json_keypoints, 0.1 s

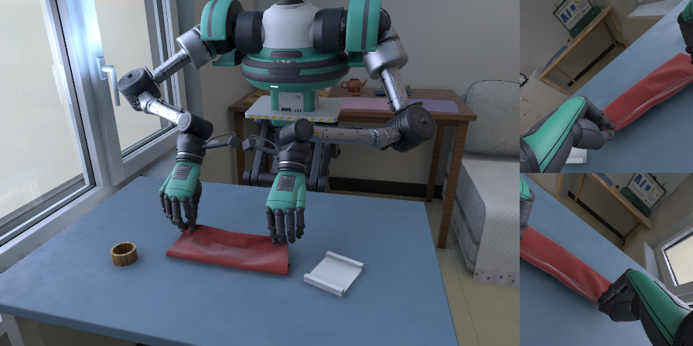R 514 -119 44, -1 1 -100, 100 0 -1, 0, tips 15 41 125, 22 51 126, 4 51 125, -13 47 122, -28 49 109. L 513 85 42, -1 0 -100, -100 -1 1, 0, tips 15 -40 125, 22 -52 126, 4 -49 125, -13 -47 122, -27 -49 109. Base. Camera 1180 264 478, -88 -29 -39, -30 95 -3
{"right": {"points": [515.3, -120.5, 163.6, 503.6, -118.8, 43.7, 523.6, -118.8, 43.4], "thumb": [14.8, 41.3, 124.9], "index": [22.1, 50.9, 125.8], "middle": [4.1, 50.6, 124.9], "ring": [-12.9, 46.9, 122.0], "little": [-28.1, 49.2, 109.5]}, "left": {"points": [513.7, 84.2, 162.3, 502.9, 84.7, 42.3, 522.9, 84.9, 42.2], "thumb": [14.9, -39.7, 125.1], "index": [22.2, -51.8, 126.1], "middle": [3.8, -49.4, 125.1], "ring": [-12.8, -47.2, 121.9], "little": [-27.2, -48.7, 109.2]}, "base": [0.0, 0.0, 0.000]}

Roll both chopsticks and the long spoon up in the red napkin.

{"right": {"points": [506.6, -120.9, 146.2, 494.7, -119.3, 26.4, 514.7, -119.3, 26.1], "thumb": [17.4, 64.7, 114.9], "index": [20.0, 37.1, 119.8], "middle": [4.6, 44.7, 121.8], "ring": [-12.9, 47.6, 121.2], "little": [-28.0, 49.2, 109.5]}, "left": {"points": [505.1, 84.6, 144.9, 494.0, 85.2, 25.0, 514.0, 85.4, 24.8], "thumb": [17.7, -64.2, 115.1], "index": [19.7, -37.3, 120.1], "middle": [4.4, -43.9, 122.2], "ring": [-12.8, -47.1, 122.0], "little": [-27.1, -48.6, 109.2]}, "base": [0.0, -0.1, 0.000]}
